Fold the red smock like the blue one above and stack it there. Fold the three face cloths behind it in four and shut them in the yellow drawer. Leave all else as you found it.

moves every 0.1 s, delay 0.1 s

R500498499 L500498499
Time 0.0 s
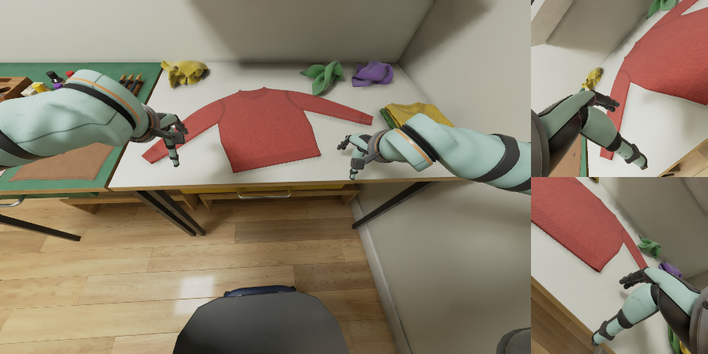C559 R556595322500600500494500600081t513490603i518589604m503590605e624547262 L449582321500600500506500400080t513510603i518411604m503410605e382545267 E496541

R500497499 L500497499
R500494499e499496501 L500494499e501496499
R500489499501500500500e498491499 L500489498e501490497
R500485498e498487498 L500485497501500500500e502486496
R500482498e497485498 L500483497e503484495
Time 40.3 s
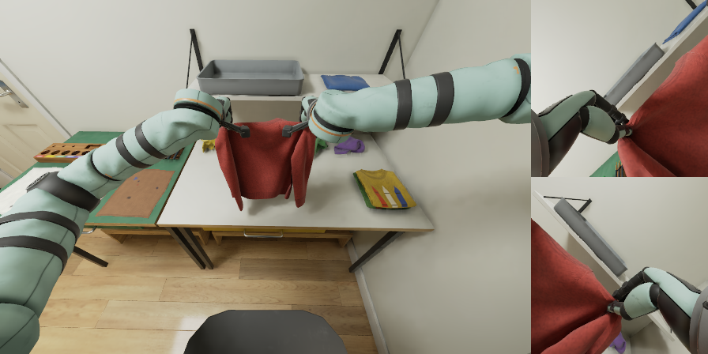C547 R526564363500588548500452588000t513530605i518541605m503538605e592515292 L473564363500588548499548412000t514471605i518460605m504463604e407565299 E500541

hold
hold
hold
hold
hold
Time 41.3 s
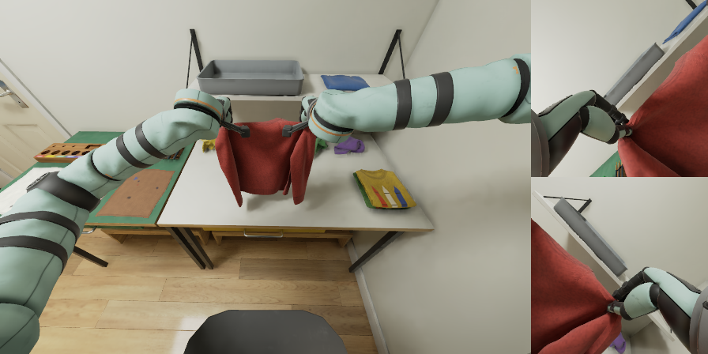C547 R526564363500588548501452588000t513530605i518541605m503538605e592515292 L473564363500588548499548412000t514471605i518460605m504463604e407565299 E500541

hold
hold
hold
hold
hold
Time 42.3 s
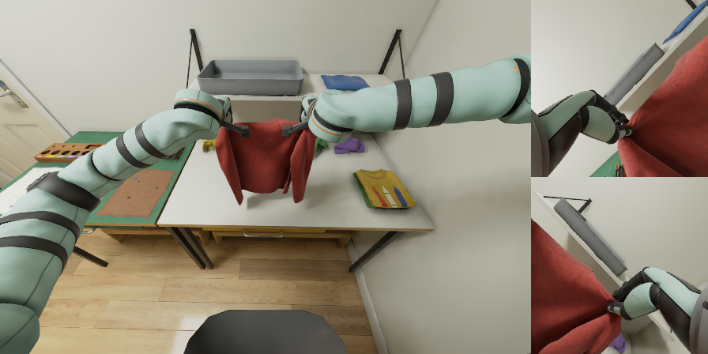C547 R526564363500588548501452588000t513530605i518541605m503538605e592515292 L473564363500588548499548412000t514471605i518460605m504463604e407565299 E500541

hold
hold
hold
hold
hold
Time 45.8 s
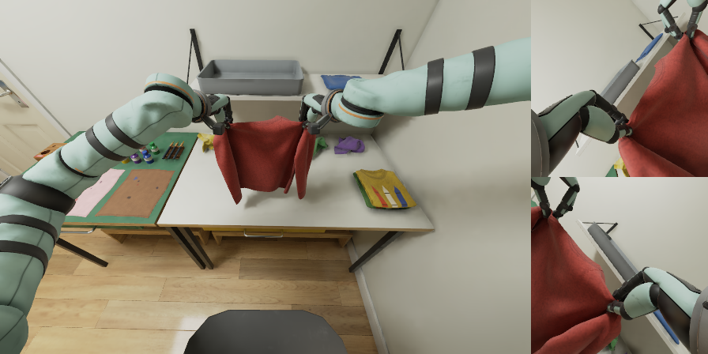C547 R526564363487591539468459585000t513530605i518541605m503538604e594505284 L473564363512591539466541415000t515471605i518460605m504463604e398562295 E500541

R500498499497489499500 L499498499498510501500
R501498499498490499500 L499498499497510501500
R501499499498490499500 L499498499497511501500
R500499499498489499500 L500497499498511500500
R500498499498489499500 L500498499498510500500
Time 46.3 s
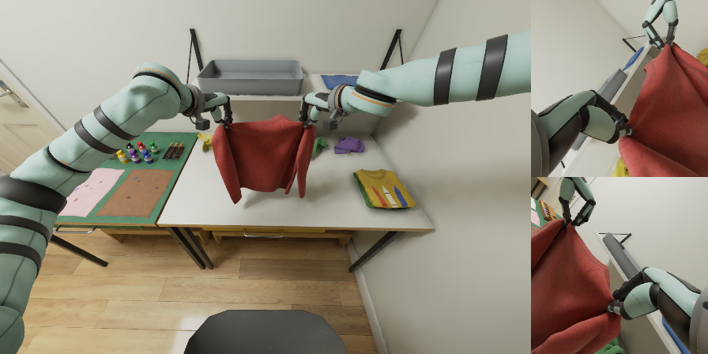C547 R526564363482593532450464578000t514530605i518541605m503538604e593502282 L473564363518593531448536422000t515471605i518460605m504464604e396561294 E500541

R500497499498490499500e462473497 L499498499498510501500
R500496499498490499500e471484500 L499498499498511501500
R500498499498490499500e485496504 L500498499498511501500
R502499499497490498500e492502506 L501498500498510501500
R502499499497490498500 L501497500498510501500
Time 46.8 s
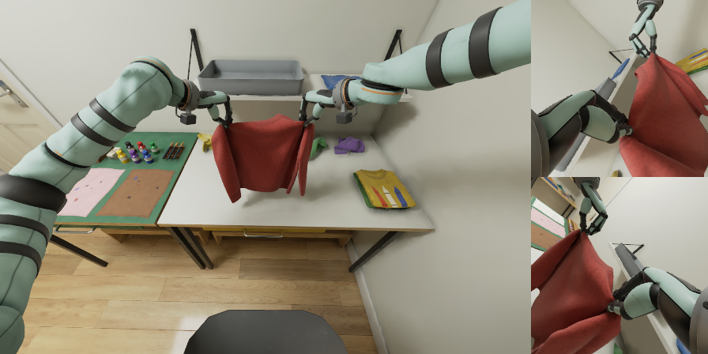C547 R526563363478595524434467568000t514530605i518542605m503538604e581493281 L473564363522595524433532433000t515470605i518459605m504464604e397560294 E500541

R502499499498492499500 L500498499498508501500
R501498499499495500500i494470480 L499498499499505501500
R500498498500497500500e502504504
R500498498e503504503 L500498498
Ri494470480
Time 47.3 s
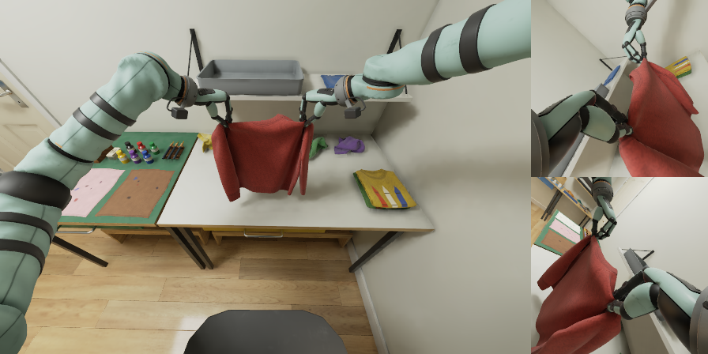C547 R526564363477596518425471560000t514531605i519542605m503538604e579494282 L473564363523595518425530441000t515470605i518459605m504464604e398560295 E500541

hold
hold
hold
hold
hold
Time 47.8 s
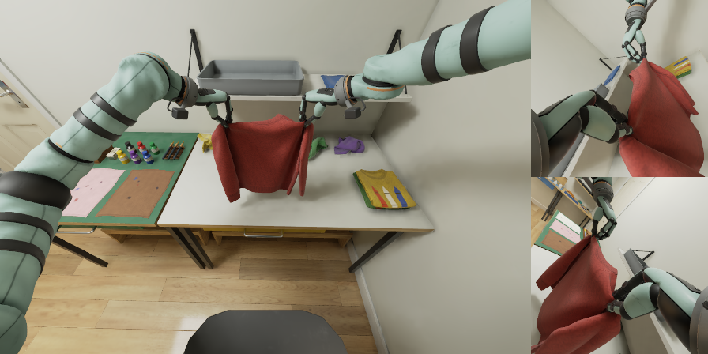C547 R526564363477596518425471560000t514531605i519542605m503538604e580494283 L473564363523595518425530441000t515470605i518459605m504464604e398560295 E500541

hold
hold
hold
hold
hold
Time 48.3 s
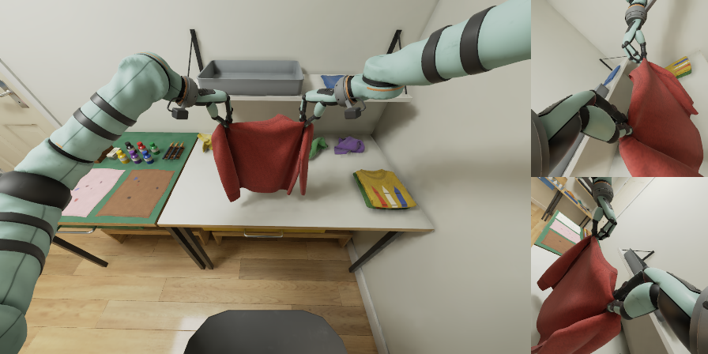C547 R526563363477596518425471560000t514531605i519542605m503538604e580494283 L473564363523595518425530441000t515470605i518459605m504464604e398560295 E500541

hold
hold
hold
hold
hold
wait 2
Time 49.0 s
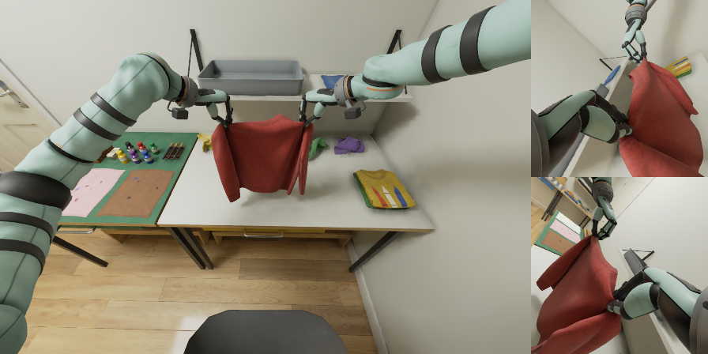C547 R526564363477596518425471560000t514531605i519542605m503538604e580494283 L473564363523595518425530441000t515470605i518459605m504464604e398560295 E500541

hold
hold
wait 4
R500498498501503500500 L500498498501498500500
R500498498502506501500 L500498498502495499500
R501498497503508502500 L500498497503492498500
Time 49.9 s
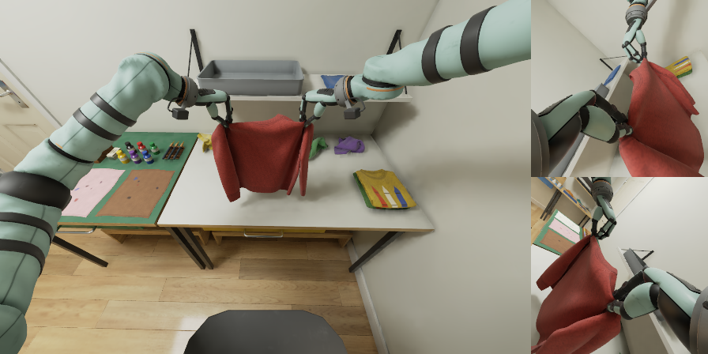C547 R526564363477595519427470561000t514531605i519542605m503538604e580494282 L473564363523595519426530440000t515470605i518459605m504464604e398560295 E500541

R501498497503510502500 L500498497503489498500
R501499497503512502500 L500498497503488498500
R500499497504512502500 L500498497504488498500
R500499497504512502500 L500498498504488498500
R500499497504512502500e522521504 L500498498503488498500
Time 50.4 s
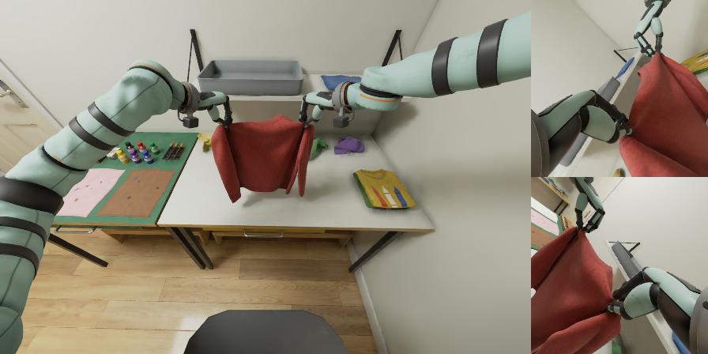C547 R526563363479593529441464572000t514531605i519542605m503538604e588497281 L473563363522593530441537428000t515470605i518459605m504464604e395561293 E500541

R501499497504512502500 L500499497503488499500
R501498497504512502500 L501499497504488499500
R500498497504512502500 L500499497504488498500
R499498497504512502500 L500499497503488498500
R499498497504512502500 L500498497503488498500
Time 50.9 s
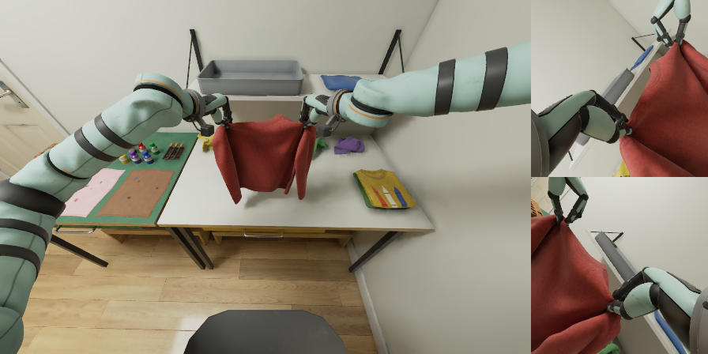C547 R526563362484590540461457581000t514531605i519542605m503538604e596505282 L473563362517590540460544419000t515470605i518459605m504464603e395563293 E500541

R500499497504512502500 L500498497504488498500
R500499497504511502500 L500499498504488498500
R499498498503511502500e494505508 L501498498504489499500
R499498498502508501500 L501498497503491499500
L501498497502493499500
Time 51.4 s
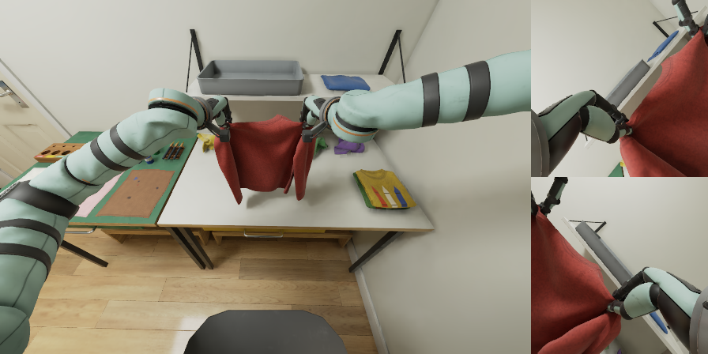C547 R526563362490586549482450585000t513531605i519542605m503538604e594507285 L473563362510586549481550416000t515470605i518459605m504464603e399565295 E500541

R500498499500501500500
hold
hold
R500499498
hold
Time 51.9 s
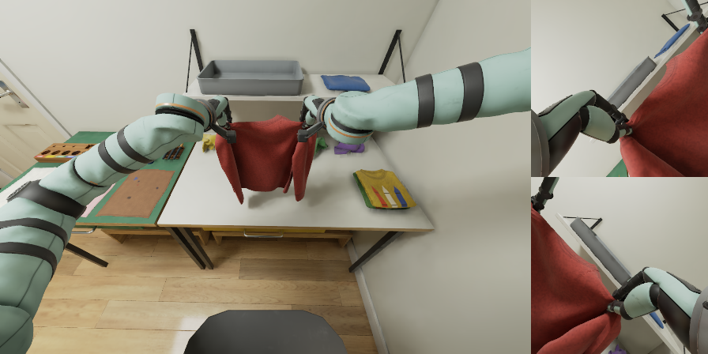C547 R526563362492586550485449585000t513531605i519542605m503538604e593507286 L473563362508585551486552416000t515470605i518459605m504464604e401566296 E500541

hold
hold
hold
hold
R500498498
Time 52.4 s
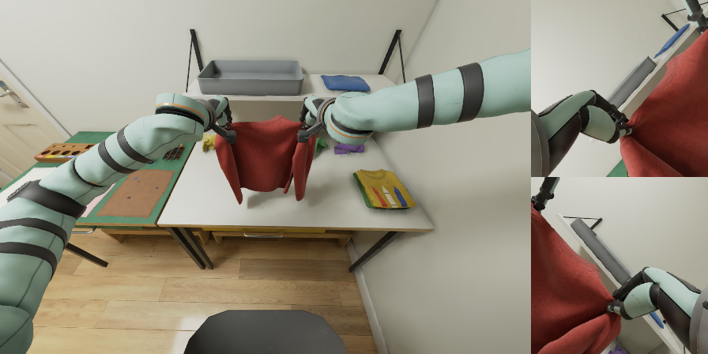C547 R526563361492586550484449585000t513531605i519542605m503538604e593507286 L473563362508585551486552416000t515470605i518459605m504464604e401566296 E500541

hold
hold
hold
hold
hold
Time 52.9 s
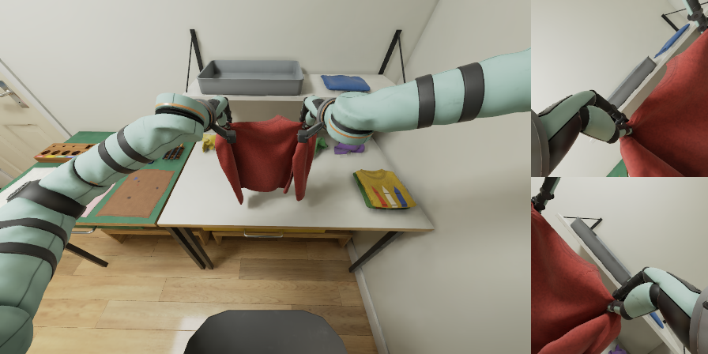C547 R526563361492586550484449585000t513531605i519541605m503538604e593507286 L473563362508585551486552416000t515470605i518459605m504464604e401566296 E500541

hold
R500498525 L500499526
R500498553 L500499553
R501500568 L500500567
R501499573 L500499572e532485518
R501498573 L500498573e540480519
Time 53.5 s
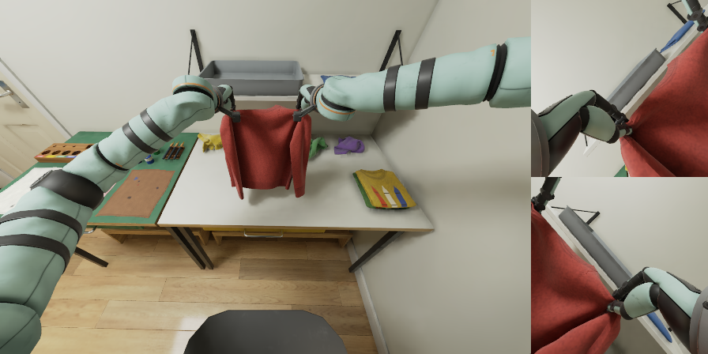C547 R526564385492587549484450585000t513531605i519541605m503538604e587512293 L473564385508586550486551415000t515470605i518459605m504464603e408564300 E500541

R502499567500500500500 L500497568501500499500e549477518
R501508543494500500500 L500508542495500500500
R499522514488500501500 L499525512487499500500
R499552489484500501500 L499554488483499500500
R500582471482500500500 L500582471482500500500
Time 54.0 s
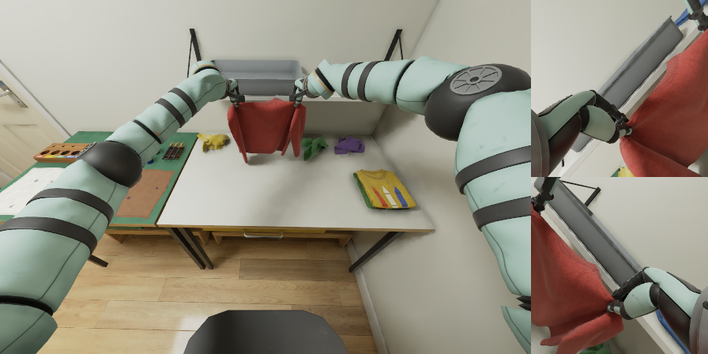C547 R526573408491593535485464592000t513531605i519541605m503538604e566525304 L473573408508592537487538409000t515470605i518459605m504464603e429555307 E500541

R499593451482500500500 L500592451481500500500e478546487
R499589433481500500500 L500588434480500500500e469546480
R500574430480500500500 L499574431480500500500e475539479
R501557439481500500500 L499558440481500500500e485528483
R501533462487500500500 L500533464487500500500
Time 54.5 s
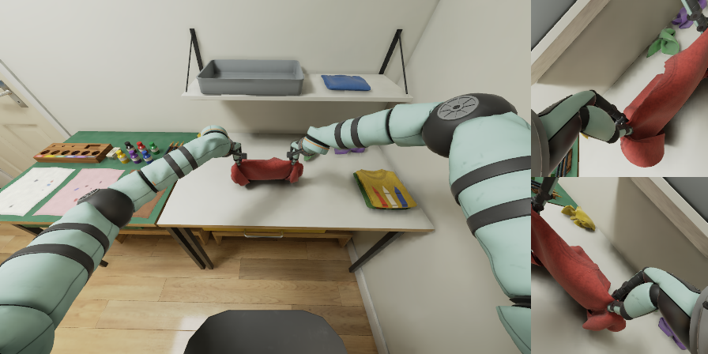C547 R526620378491600501484498599000t513531605i519541605m503538604e572534305 L473620377508600503487504401000t515470605i518459605m504464603e417578299 E500541

R501511486 L501511488494500500500
hold
hold
hold
R500497497
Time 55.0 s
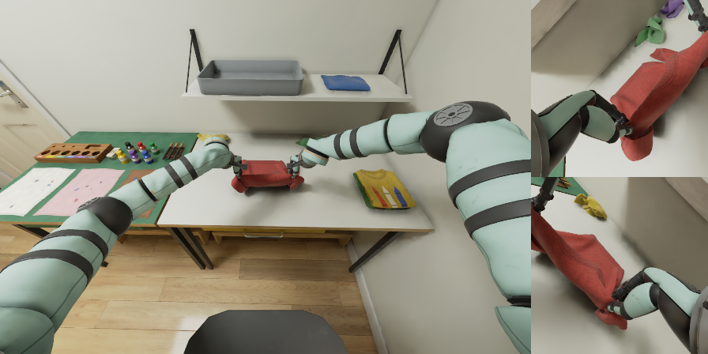C547 R526626371491599493485506599000t513531605i519541605m503538604e572536305 L473626372508600494487496401000t515470604i518459605m504464603e415582296 E500541

L499497497
hold
hold
hold
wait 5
R500503494500501499500 L500503493502500500500
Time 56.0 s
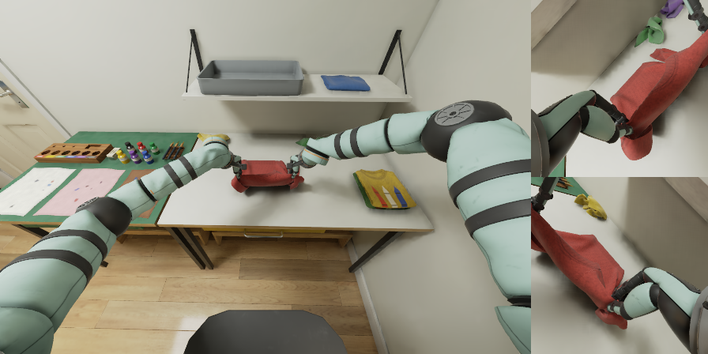C547 R526626371491599493485506599000t513531605i519541605m503538604e573536306 L473625372508600495487496401000t515470604i518459605m504464603e415582296 E500541

R500509488 L501509487504500501500
R499512484501501499500 L500513484507499502500
R500514483502502498500 L500515482510498502500
R500515482501502498500 L501518480510498502500
R500516481501502498500 L501519479510499502500
